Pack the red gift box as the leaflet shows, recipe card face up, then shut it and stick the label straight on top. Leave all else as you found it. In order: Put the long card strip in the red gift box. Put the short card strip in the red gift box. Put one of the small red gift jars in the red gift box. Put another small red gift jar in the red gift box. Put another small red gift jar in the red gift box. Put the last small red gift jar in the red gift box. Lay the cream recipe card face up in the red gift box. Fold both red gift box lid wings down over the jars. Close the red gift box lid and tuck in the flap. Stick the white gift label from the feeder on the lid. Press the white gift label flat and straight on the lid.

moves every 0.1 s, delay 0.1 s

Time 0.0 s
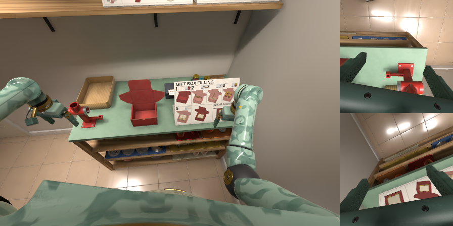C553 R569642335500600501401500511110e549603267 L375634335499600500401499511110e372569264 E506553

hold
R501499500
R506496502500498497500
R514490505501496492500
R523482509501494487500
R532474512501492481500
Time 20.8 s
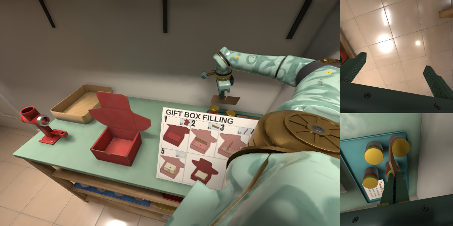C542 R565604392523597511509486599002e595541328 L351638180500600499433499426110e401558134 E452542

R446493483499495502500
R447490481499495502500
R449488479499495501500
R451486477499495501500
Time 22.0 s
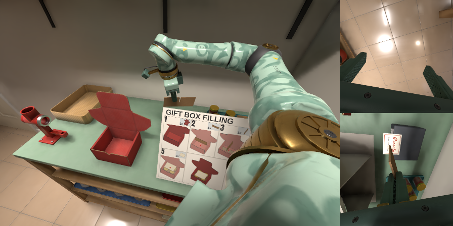C542 R503586364520597516487487598002e564537347 L351638180500600499433499426110e401558134 E452542

R457482472501497498500
R456483472501498497500e449480503
R454487473501499497500e446481499
R451491476501501497500
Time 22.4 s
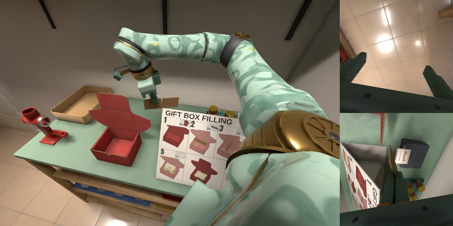C542 R484579353523596518482486597002e544530350 L351639180500600499433499426110e400559134 E452542

R450496479502503497500
R450506483502505497500e442493486
R450514488501508497500
R451522493500510498500
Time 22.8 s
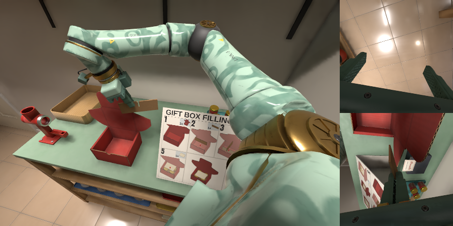C542 R464577344529594519486484598002e519524346 L351638180500600499433499426110e401558134 E452542

R454530497500511499500
R460537500498512500500
R465542502496513502500
R472548503493514504500
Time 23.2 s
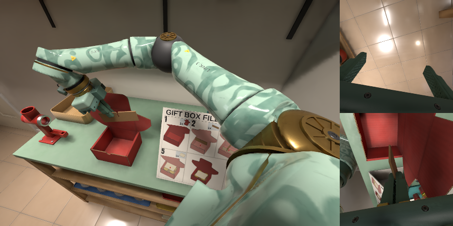C542 R445588342535593513501486599002e497531337 L351638180500600499433499426110e401558134 E452542

R479550503491513506500
R489542502492510506500
R496531502494506505500
R500516502
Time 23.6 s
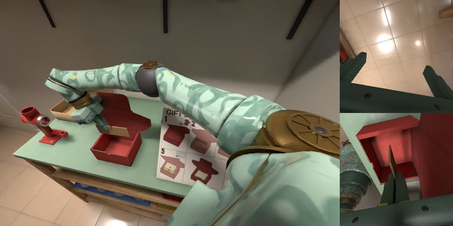C542 R435606342531595497519497598002e489545331 L351638180500600499433499426110e401558134 E452542

R501506501499501501500
hold
hold
R503507501
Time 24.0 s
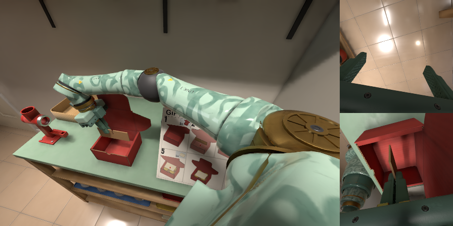C542 R435611342528596494522500598002e489548331 L351638180500600499433499426110e401558134 E452542

R504515501500501500500
R503524501
R501530500
R501535500
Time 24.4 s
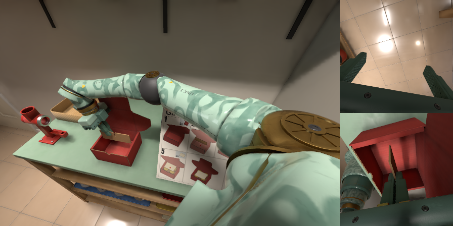C542 R435616343528596493522500597002e490552331 L351638180500600499433499426110e401558134 E452542

R501536500
R501532500
R501526500
R500517500
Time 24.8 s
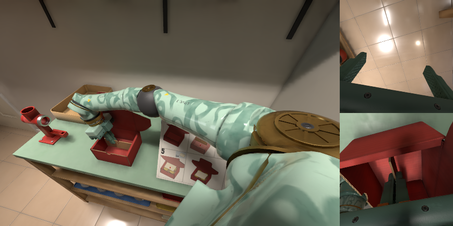C542 R436631343529596493522500597002e487560327 L351638180500600499433499426110e401558134 E452542

R500510500
hold
hold
hold
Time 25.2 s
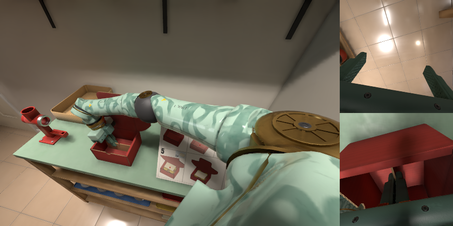C542 R435635343529596494522500597002e485562325 L351638180500600499433499426110e400559134 E452542

R500501501500500500500
hold
hold
hold
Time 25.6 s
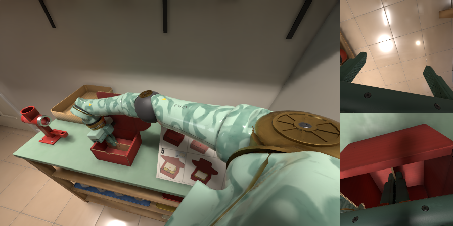C542 R435634343529596494522500597002e486562325 L351638180500600499433499426110e401558134 E452542

R500500500
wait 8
R500500500500500500528
hold
hold
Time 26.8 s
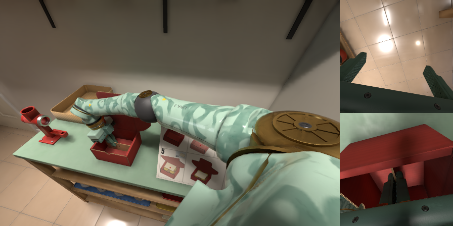C542 R435634343529596494522500597019e486562325 L351638180500600499433499426110e401558134 E452542

hold
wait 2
R501498500
R501496499
R501488499
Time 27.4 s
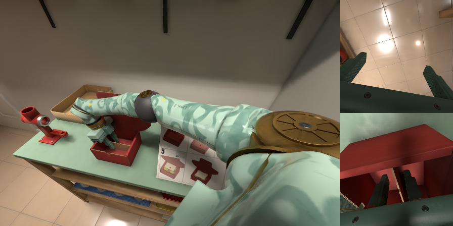C542 R435634343529596494522500597030e486562325 L351638180500600499433499426110e401558134 E452542

R501471499
R503456499501500501500
R510450493503499503500
R518452487504498504500
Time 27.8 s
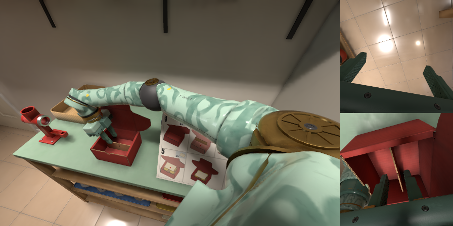C542 R436621342528596495522498598030e490556330 L351638180500600499433499426110e401558134 E452542

R526455482503498504500
R531459480501499504500
R534461479499500505500
R536463481499501505500
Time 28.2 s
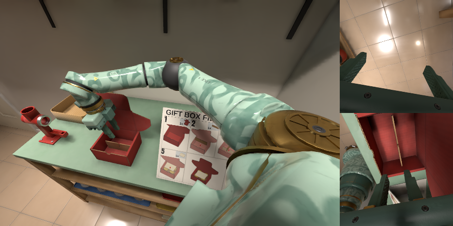C542 R447604335521598500520496598030e505545342 L351638180500600499433500426110e401558134 E452542

R538464482499501505500e542491515
R540465484498501505500
R542466488497501505500
R544468492497501505500
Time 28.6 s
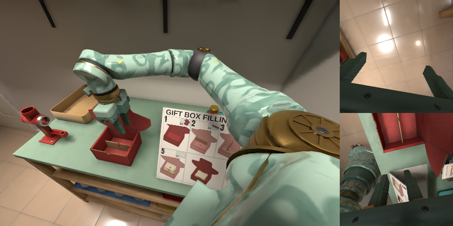C542 R461591328513599499521498598030e523541349 L351638180500600499433500426110e401558134 E452542

R546470497498501505500
R547473502498501505500
R548477508498501504500
R549481514498501504500
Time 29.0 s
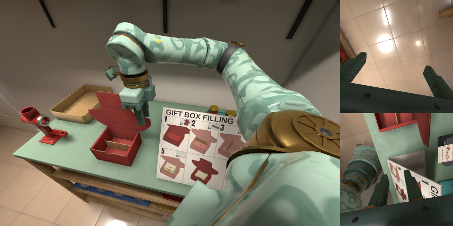C542 R482577327504600496522503597030e544537351 L351638180500600499433499426110e401558134 E452542

R549485519498501504500
R550490523499501504500
R549495526499501503500
R549498528499501502500
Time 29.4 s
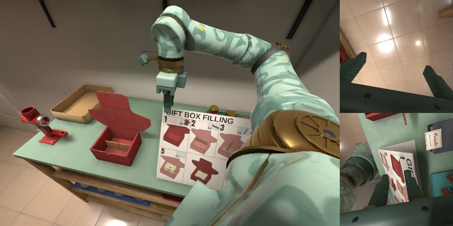C542 R502572335497600494523507597030e570536345 L351638180500600499433499426110e401558134 E452542

R548501528499500502500
R548504529500500502500
R548508529
R548510529500501500500
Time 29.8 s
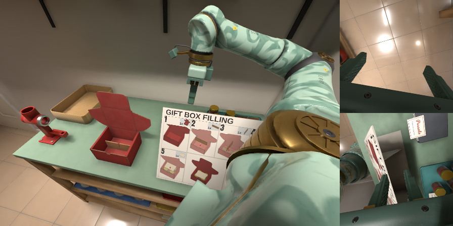C542 R521573347493599492524509597030e590539333 L351638180500600499433499426110e401558134 E452542

R548512528
R548514527
R548516525e519502477
R548518525501500499500e516503479
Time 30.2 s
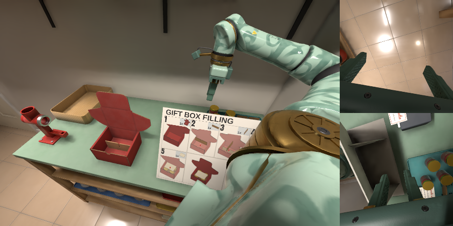C542 R541578358492599492524510597030e601539322 L351638180500600499433499426110e401558134 E452542

R548519524e512501483
R549521523501500498500e510500485
R548522522
R548523521502499498500
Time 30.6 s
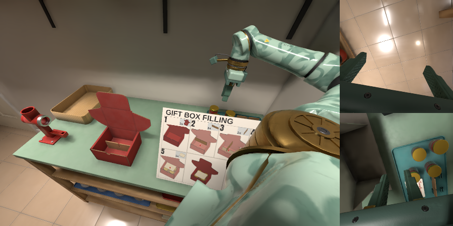C542 R560587367493599492524509597030e606540314 L351638180500600499433499426110e401558134 E452542

R548524521502499498500
R548525520501500497500e502503496
R547527520501500497500
R545528519502499497500
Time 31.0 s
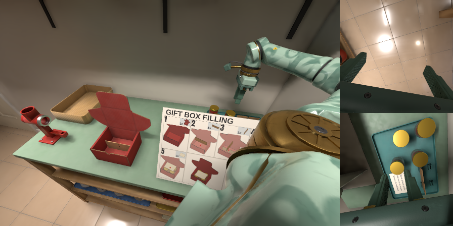C542 R580597375495600493524508597030e608540311 L351638180500600499433499426110e401558134 E452542

R545530518
R544532517503499498500
R541536516504499497500e496511506
R534537514504499497500
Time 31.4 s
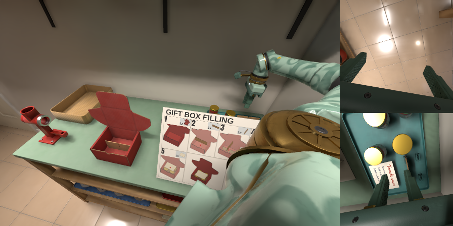C542 R598610382498600495523505597030e607541313 L351638180500600499433499426110e401558133 E452542

R521533509504500498500
R511524504503500499500
R504511501
hold
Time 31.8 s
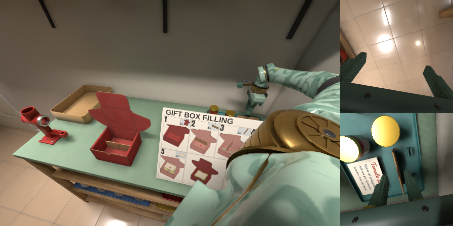C542 R605622385499600499522501598030e605546316 L351638180500600499433499426110e401558134 E452542

hold
R501500500
R500503500
R500509500
R500514500
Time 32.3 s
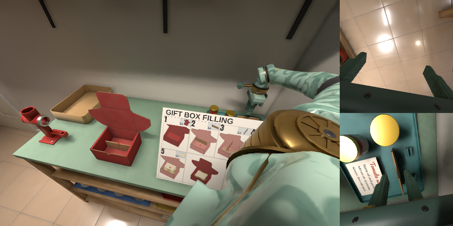C542 R605623385500600499522501598030e605546317 L351638180500600499433499426110e401558134 E452542

R499519499
R499521499e496507503
R500520499e496508504
R500517500
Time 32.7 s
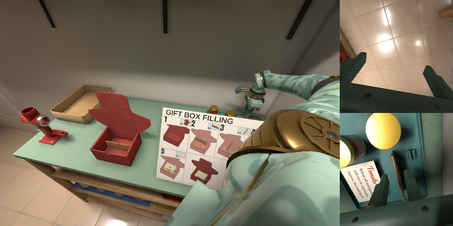C542 R605630385500600499522501598030e603548318 L351638180500600499433499426110e401558134 E452542

R500512500
R500508500
hold
hold
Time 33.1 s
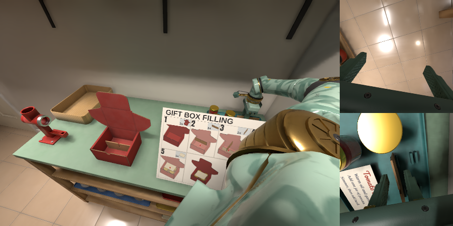C542 R605636385500600499522501598030e602550320 L351638180500600499433499426110e401559134 E452542

hold
R501500500500499500470
hold
hold
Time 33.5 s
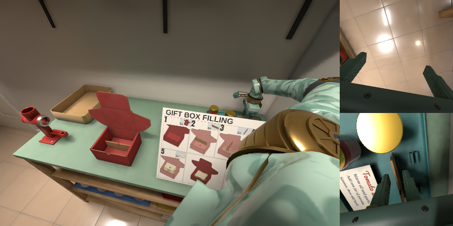C542 R605637385500600500521500598009e602550320 L351638180500600499433499426110e401559134 E452542

hold
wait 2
R500494499 L507496509504501500460
R500486499 L515492519508502501460
R500472499 L524487530512504502460
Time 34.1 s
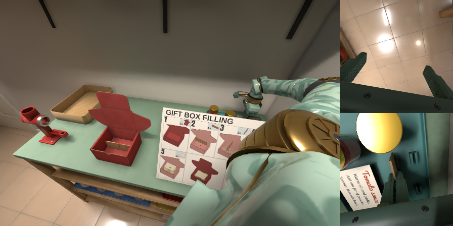C542 R605636385500600500521500598002e602550320 L352638181500600501433501426096e401558133 E452542

R499459498499499501500 L529484538516505502464
R494450496497497503500e508489490 L532483541518505502500e501482495
R488447493494495506500e505489494 L533482542519505501500e500471496
R478450488493494509500 L535481544520506501500
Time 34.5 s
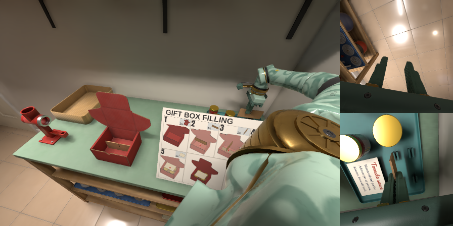C542 R604620384498600498519502598002e605546316 L362632196497598521428512432034e402549130 E452542

R468455484492493511500 L533479544520506502500
R459462480492493513500e500492499 L532482541519505501500e502494497
R453467478492493515500e502496496 L531482541519505501500e504505496
R449472477492493517500e502500495 L531482542520506502500
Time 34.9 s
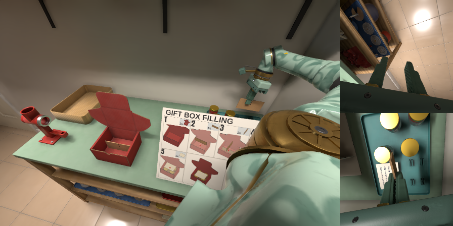C542 R592601378484598488509513599002e607541313 L377625213498589546423528443034e401539130 E452542

R448475477493493517500e501501499 L531484539519506502500
R447475477493493516500e500503501 L531483539519506501500
R448474478493494516500e499504502 L530483539519506501500
R448472479493494516500e497505505 L530483539519506501500
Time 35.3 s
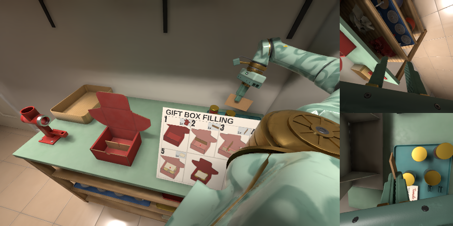C542 R571590369465591477496523597002e608541312 L389617230501573568418539459034e402544129 E452542

R449470481492493515500e494505509 L529484538518506501500
R449468482492493515500 L530482538518507501500
R451466482492493515500 L530481536518507501500
R452465482493493515500 L530480535519507501500
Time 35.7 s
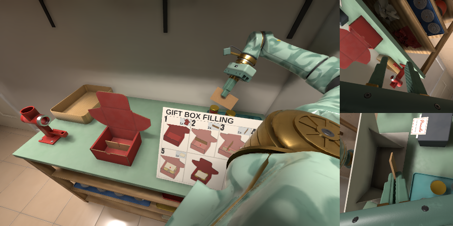C542 R553579362451580466483530594002e606542315 L400611244506556583414545475034e402558131 E452542

R452465482493493515500 L531479534519506501500
R451466483492493514500 L531478534518507501500
R451467482491492514500 L533476533517507501500
R451469479492492515500 L534473532518507501500
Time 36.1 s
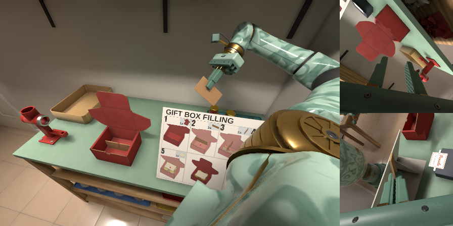C542 R531564354440564452466535587002e602543321 L415602260515530594412548499034e405574137 E452542

R451473476492492515500 L536471531518508500500
R450479474492492515500 L537468529517508501500
R449485472491492515500 L537467529517508501500
R450492469492493515500 L538467528517508501500
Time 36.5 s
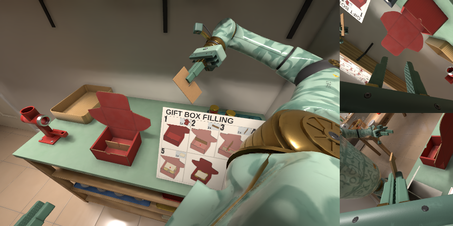C542 R510553345436546438449535578002e595541328 L429590274525506597413545520034e406588149 E452542

R452498467492493515500 L538467528516508501500
R453503466493493514500 L539468528516509501500e488504548
R454507466493494513500 L538471529516509501500e480492555
R455509467493494513500e472497520 L537476531516509501500
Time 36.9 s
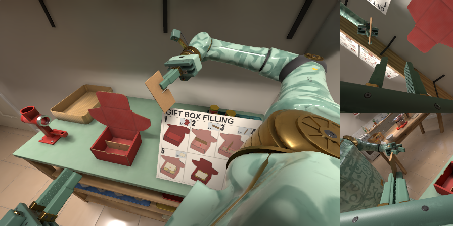C542 R490552332437525427434531568002e587541335 L445576286536483592416536540034e404595167 E452542

R457510467493494513500 L535481532515508501500
R465508473495496510500 L529487528512506501500
R474507480496497507500 L520494521507504501500
R486503489 L511498512503502501500
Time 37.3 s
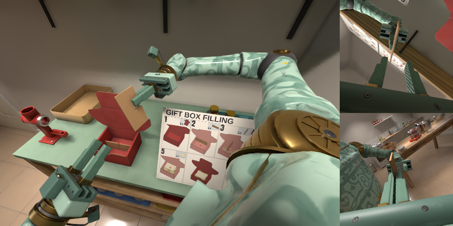C542 R473556319441508420423525559002e575540343 L460568299546465581421525556034e399591191 E452542

R495501496499500502500
L500501500500500500500
R500499499
hold
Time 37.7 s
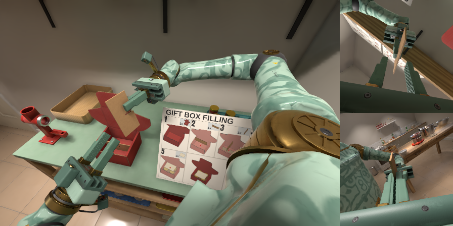C542 R469557316442504419422523558002e571541344 L462568302548462579422523558034e399590196 E452542

hold
hold
L502498505
L504498512
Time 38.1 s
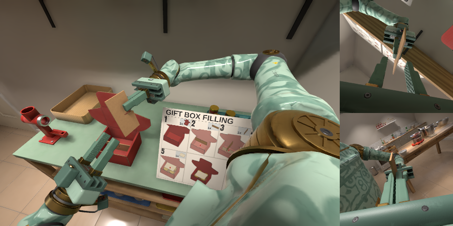C542 R469556316441504419422523558002e571541344 L462568302548462579422523558034e399590196 E452542

L507497517500500501500
L509498518
L511498516
L510498514
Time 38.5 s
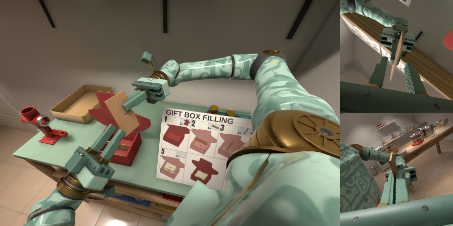C542 R469556316441504419422523558002e571541344 L465567309548463579422522558034e402591202 E452542

L508499511
L506499508
hold
hold
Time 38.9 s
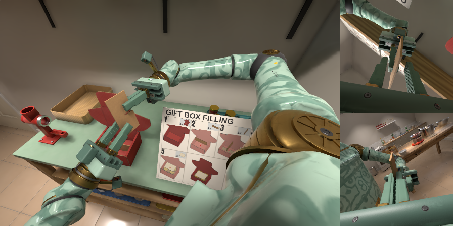C542 R469556316441504419422523558002e571541344 L468566314548463579422522558034e405593208 E452542

hold
hold
L500500500500500500466
hold
hold
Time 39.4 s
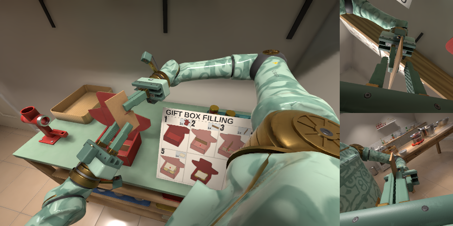C542 R469556316441504419422523558002e571541344 L468567314548463579422522558019e406593208 E452542

hold
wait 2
R501500499500500500540
R501500499500500500540
R500500500500500500540
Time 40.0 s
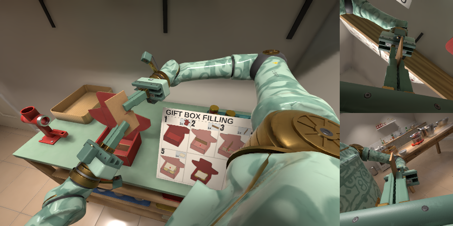C542 R469556316441504419422523558013e571541344 L468567314548463579422522558002e406593208 E452542

R500499500500500500526
hold
L501499499
hold
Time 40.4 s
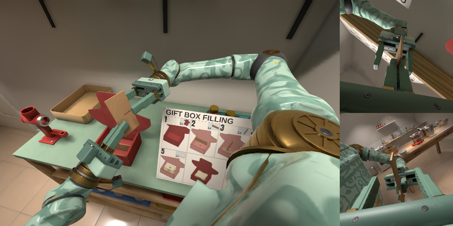C542 R469556316441504419422523558068e571541344 L468567314548463579422522558002e406593208 E452542

hold
R502500503
R506499508
R512499516502500500500 L499500498
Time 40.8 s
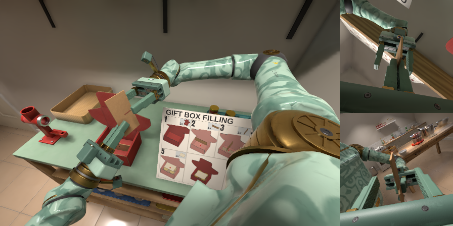C542 R470556317441504419422523558068e571541344 L468566314548463579422522558002e406593208 E452542

R518500523505499500500 L496500494
R522502527510499499500 L493502491497500502500
R525506528515500499500 L491507490491500506500
R528509529519500499500 L491512491487501509500
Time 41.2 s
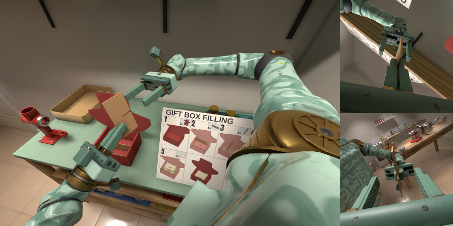C542 R476557326442510419422519559068e575541342 L467567312548465580421523557002e404593205 E452542

R531513530520499498500 L491517495485501511500
R532516530520499497500 L491521500484500511500
R533519530520499497500 L491525504483499511500
R533520529520499497500 L491526505483499511500
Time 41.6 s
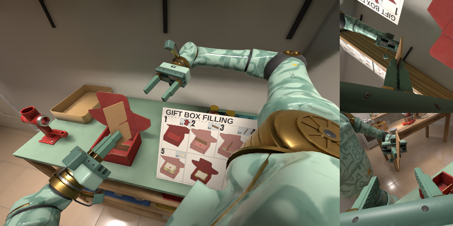C542 R489562338442533425422505562068e581540339 L463574310552489585419523553002e404595199 E452542

R532522529520498497500 L490526505483499511500
R531524529520497496500 L489524505483499511500
R530526529520497495500 L489523505482499511500
R528527529520497495500 L489521505483498511500
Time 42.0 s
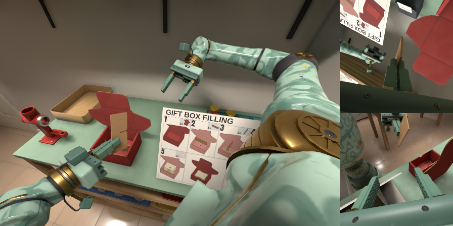C542 R502571350446555436420491560068e586541336 L459585312551518584414522547002e403593201 E452542

R526528529520497495500 L489518505483498510500
R525528529520497494500 L488516506483498510500
R524528529519496494500 L487515508483498511500
R525528529519496494500 L487514510483498511500
